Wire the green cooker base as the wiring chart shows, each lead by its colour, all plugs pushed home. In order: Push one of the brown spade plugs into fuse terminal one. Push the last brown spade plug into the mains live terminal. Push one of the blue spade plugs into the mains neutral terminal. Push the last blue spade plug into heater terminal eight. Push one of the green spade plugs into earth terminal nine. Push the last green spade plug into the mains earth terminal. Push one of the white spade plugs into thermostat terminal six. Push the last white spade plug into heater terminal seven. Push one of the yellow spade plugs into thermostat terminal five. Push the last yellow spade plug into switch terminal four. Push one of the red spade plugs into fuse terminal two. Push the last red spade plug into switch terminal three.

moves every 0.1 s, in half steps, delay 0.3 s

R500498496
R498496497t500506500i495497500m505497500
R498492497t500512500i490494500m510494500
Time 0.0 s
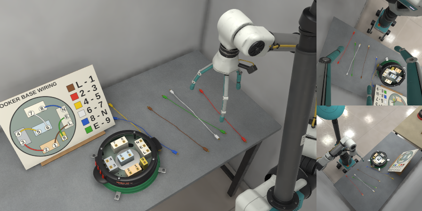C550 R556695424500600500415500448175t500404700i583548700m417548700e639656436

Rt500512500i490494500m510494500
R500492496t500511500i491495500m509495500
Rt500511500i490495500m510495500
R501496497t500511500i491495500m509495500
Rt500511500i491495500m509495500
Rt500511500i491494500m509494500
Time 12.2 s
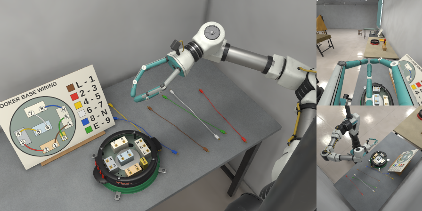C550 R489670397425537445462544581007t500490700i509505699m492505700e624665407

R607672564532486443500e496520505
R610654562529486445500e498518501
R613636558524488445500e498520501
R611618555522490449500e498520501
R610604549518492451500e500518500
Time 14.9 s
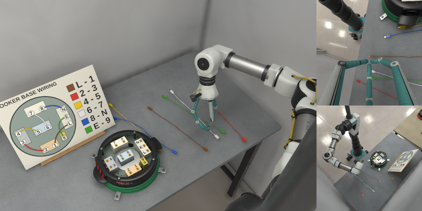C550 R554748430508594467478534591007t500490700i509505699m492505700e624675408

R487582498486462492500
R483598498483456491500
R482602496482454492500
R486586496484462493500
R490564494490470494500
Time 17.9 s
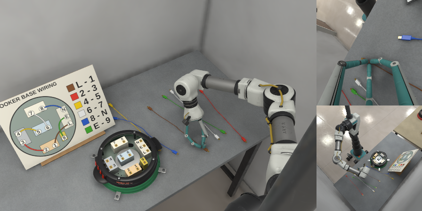C550 R553779428529587460450550570007t500490700i508505699m492505699e606689414

R544502434m496502501
R543502430
R541502434
R535502444
R526502456
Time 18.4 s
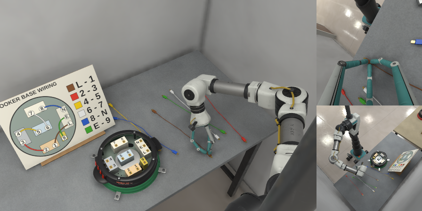C550 R560779419527587459453549573008t500490700i509506699m492506699e616688410

R516502471
R512502480i503501502
R511502482m498501502
R512502480
R512502477i502502501
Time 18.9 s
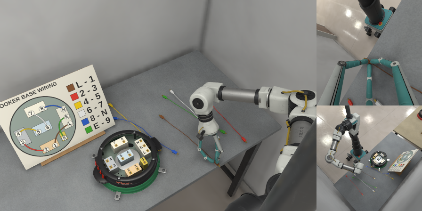C550 R566779409527587459453549573008t500490700i509506699m491506699e625688407

R514504476501500502500
R515506473504500503500m498502501
R517508472510500506500
R519510469518500511500
R519516469526500518500
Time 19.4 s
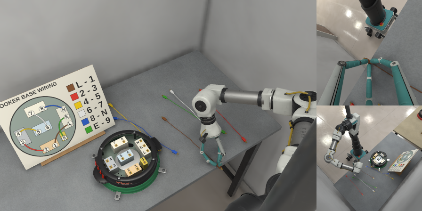C550 R568779406527587458453549573008t500490700i509505700m491505700e627688405

R518518471532502521500m498504501
R515520473535502522500i500503501
R513522474536500523500m500503500
R511522478536500523500i499503500
R510522481536500523500
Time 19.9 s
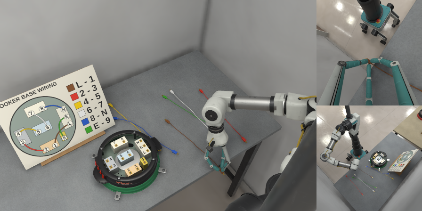C550 R571782401519594471449535579009t500490700i510505700m490505700e638685399

R508524482533500523500m501501500
R507524484533500523500
R503518489529500518500i499501500
R498506497518500513500m501499499
R496496500i499499499m501498499
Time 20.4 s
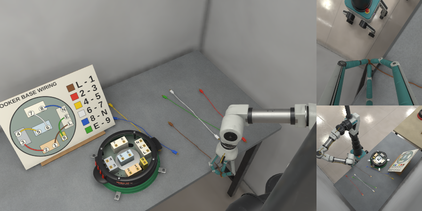C550 R573787399503600496446505584010t500490700i510506700m490507700e652682387

Ri499498499
hold
hold
Rt500502499i498498499m502499499
Rt500506498i493496498m507496498
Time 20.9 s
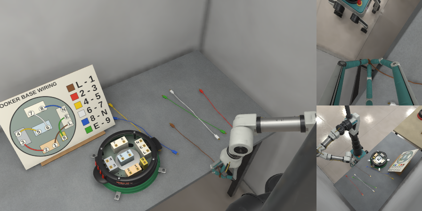C550 R572789399494599509447490584009t500490700i509506700m491505699e656681382

R499498498t500501500i499499500m501500500
Rt500504499i495497498m505497498
Rt500504499i494497498m506497498
hold
hold
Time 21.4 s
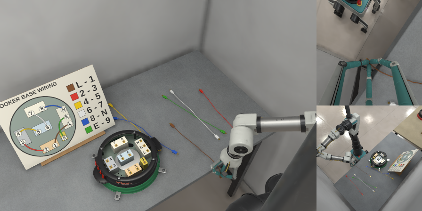C550 R572789399494599509447490584003t500493699i507504699m492504699e656681382

Ri494497498m507497498
Rt500503499
hold
R498496497m506498498
R498488497499500498500i494498498
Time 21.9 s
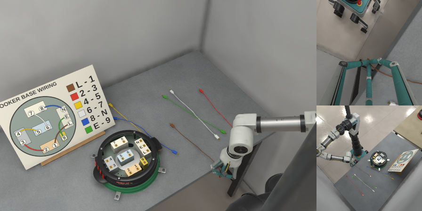C550 R572789400494599509447490584001t500495698i507503699m493503699e656681382

R498476497496500497500t500502499i495498498m505498498
R498460497493500495500
R500444496487500493500
R500430496485500490500t500503499i494498498m506498498
R496420497484502488500
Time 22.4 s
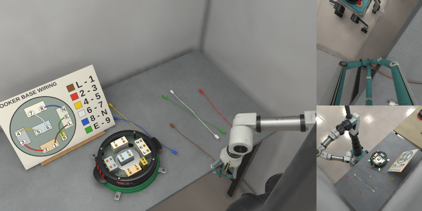C550 R572788399495600508447491584001t500495698i507503699m493503699e656680382

R480422497487510489500
R462424498493522492500
R431428500503540494500i494497498e447498557
R407430502511556496500
R386432502519566496500
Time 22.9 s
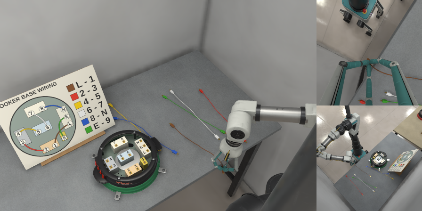C550 R572775399501600499448502585001t500495698i507503699m493503699e655679383

R377432502521572497500
R377434502521572497500
R380436503521570497500
R380438503522570499500
R376436503524572498500e340474562
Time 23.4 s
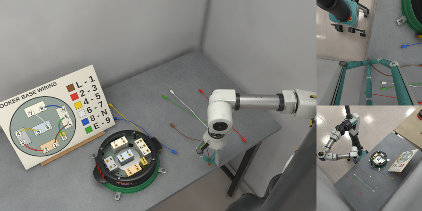C550 R554761400505600505483496598001t500495698i507503699m493503699e638679399

R377436502524570498500
R379440501522568499500e338454534
R380448489520566498500e343430519
R376458480518564499500e340420505
R373472466515558498500
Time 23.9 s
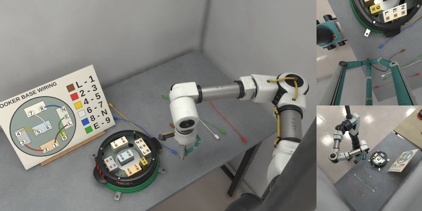C550 R529748402512598516532481593001t500495698i507503699m493503699e605675415

R372486455513554499500
R378494449509548500500
R387500449507544501500e366476470
R404510455507536501500e390482467
R422522463507530501500e413494471
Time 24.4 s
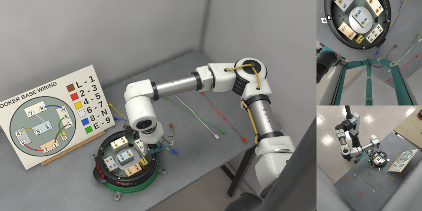C550 R504740399522595520568470567001t500495698i507503699m493503699e570664416

R450536475504520503500e447518484
R473544485e470524492
R492542493501504502500
R498534497
hold
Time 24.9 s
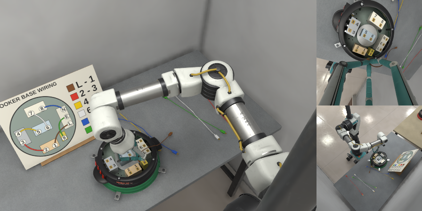C550 R485743390528594518582467546001t500495698i507503699m493503699e546662410

hold
hold
hold
hold
hold
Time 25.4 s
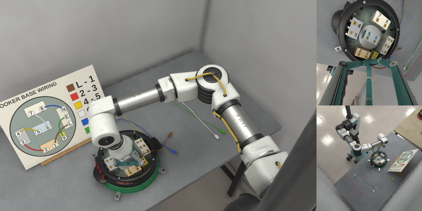C550 R484750390528595518584467544001t500495698i507503699m493503699e545666410

hold
R501506497500506500500
R501514497501510502500
R501520497
R501518497502506499500
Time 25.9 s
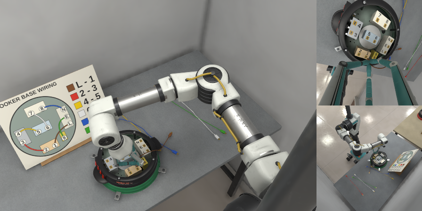C550 R484750390527595518584468544001t500495698i507503699m493503699e545666410

R500512496
hold
hold
hold
R499500498
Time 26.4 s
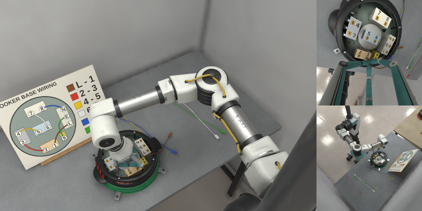C550 R484753390528594517586467540001t500495698i507503699m493503699e545668410

R499502498
R499504498
R501504497
R501504497
hold
R499504498497496504500
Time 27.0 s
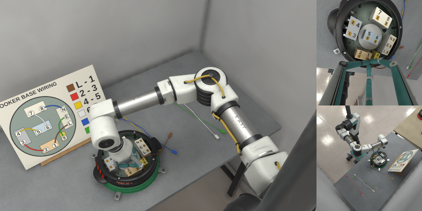C550 R484754390528594517586467540001t500495698i507503699m493503699e544668410

R501504497494492506500
R501502497491490508500
R502504499490490506500
R502504499493492504500
R501506497
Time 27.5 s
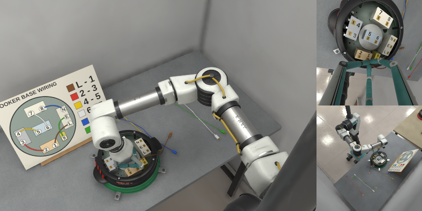C550 R484754390527595516585469542001t500495698i507503699m493504699e545668411

hold
hold
R498504497498502501500
R498502497498506501500
R498504497
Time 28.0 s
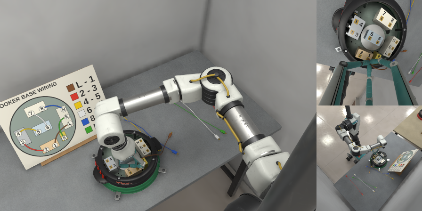C550 R484755390524596514584473547001t500496698i507504699m493504699e548669412

R500506496
R500508496
R500510496
R498512497
R499514498
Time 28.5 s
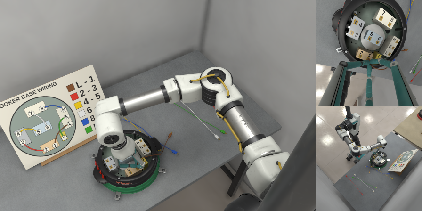C550 R484755390523596512585473545001t500495698i507504699m493504699e549669412

R501514497
R501516497
R501518497i493496498
R500518496
R500514496
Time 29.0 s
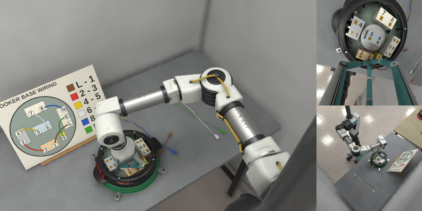C550 R484755390523596512585473545001t500496698i507504699m493505699e548670412

R500512496
R501512497
hold
R501508497
R501506497
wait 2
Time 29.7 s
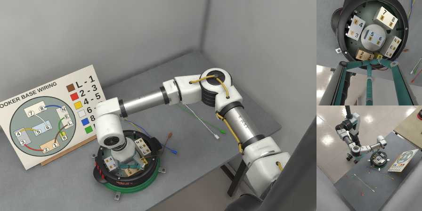C550 R484756390523596513585473545001t500496698i507504699m493505699e548670412

R501502497t500505498i489493496m511493496
R501498497t500507498i486492495m513492495
Rt500503499i491495497m509495497
R500498496t500494501i500500499m500500499
Rt500489501i506504500m494504500
Rt500488502i507505501m493504501
Rt500493501i506505501m494504501
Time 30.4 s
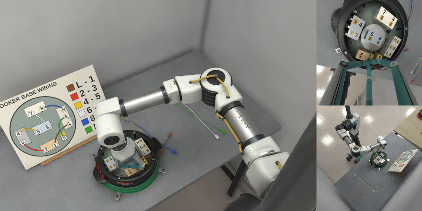C550 R484756390523596512585474545001t500496698i507503699m493504699e549670412

Ri502502501
R501490497
R499480498t500501500
R499460498m501500500
R499444498
